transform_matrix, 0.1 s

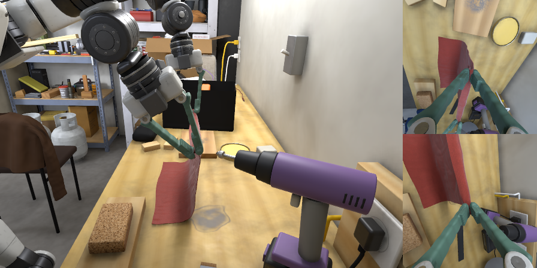R 659 -85 1079, 51 12 -85, 85 1 52, 2. L 653 168 1080, 19 -20 -96, 98 5 18, 2. Camera 662 -543 1309, 2 92 -39, 100 -2 2
right matrix: -0.067 0.855 0.514 0.659 0.993 0.006 0.119 -0.085 0.099 0.519 -0.849 1.079; gripper: 0.002
left matrix: -0.017 0.983 0.185 0.653 0.979 0.054 -0.198 0.168 -0.205 0.178 -0.962 1.080; gripper: 0.002

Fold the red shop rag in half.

right matrix: -0.067 0.800 0.596 0.680 0.995 0.010 0.099 -0.085 0.073 0.599 -0.797 1.056; gripper: 0.004
left matrix: -0.023 0.980 0.200 0.676 0.978 0.063 -0.197 0.169 -0.205 0.191 -0.960 1.057; gripper: 0.004
